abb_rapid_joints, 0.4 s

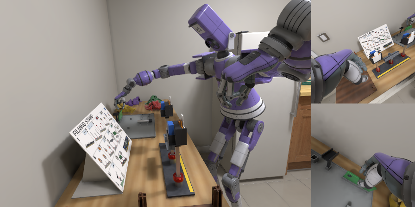R joints 103 64 -95 53 82 -40 22, 589 -573 920, 0 0 -100, 90 -43 0, 22, tips 15 28 125, 24 65 126, 6 65 125, -10 40 66. L joints 115 62 -59 49 104 -95 -33, 532 452 1160, -13 -22 -97, -86 51 0, 13, tips 15 -33 124, 24 -60 126, 6 -61 125, -10 -40 66. Torso joints 451. Base. Camera 914 755 1283, -42 -87 -25, -89 45 -6
T_ROB_R: MoveAbsJ [103.4,63.6,-95.3,52.8,82.2,-40.4,21.6], vmax, fine, tool0;
T_ROB_R: g_MoveTo 21.6;
T_ROB_R: Set_thumb [15.2,28.2,124.6];
T_ROB_R: Set_index [23.8,64.6,125.9];
T_ROB_R: Set_middle [6.2,65.1,125.3];
T_ROB_R: Set_ring [-10.0,40.5,65.6];
T_ROB_L: MoveAbsJ [115.4,61.6,-59.2,48.7,103.9,-95.1,-33.3], vmax, fine, tool0;
T_ROB_L: g_MoveTo 12.7;
T_ROB_L: Set_thumb [15.2,-32.9,124.0];
T_ROB_L: Set_index [23.8,-60.4,125.6];
T_ROB_L: Set_middle [5.9,-60.8,125.2];
T_ROB_L: Set_ring [-10.0,-40.1,66.0];
Set_torso [450.8];
Set_base [0.0,0.0,0.0];

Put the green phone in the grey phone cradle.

T_ROB_R: MoveAbsJ [98.2,57.8,-90.6,36.7,93.2,-38.3,5.0], vmax, fine, tool0;
T_ROB_R: g_MoveTo 21.8;
T_ROB_R: Set_thumb [15.1,28.3,124.6];
T_ROB_R: Set_middle [6.2,65.0,125.3];
T_ROB_R: Set_ring [-10.0,40.9,64.9];
T_ROB_L: MoveAbsJ [115.4,61.6,-59.2,48.8,104.0,-95.1,-33.2], vmax, fine, tool0;
T_ROB_L: g_MoveTo 12.4;
T_ROB_L: Set_index [23.8,-61.0,125.7];
T_ROB_L: Set_ring [-10.0,-40.1,66.1];
Set_base [-0.2,-0.2,0.0];
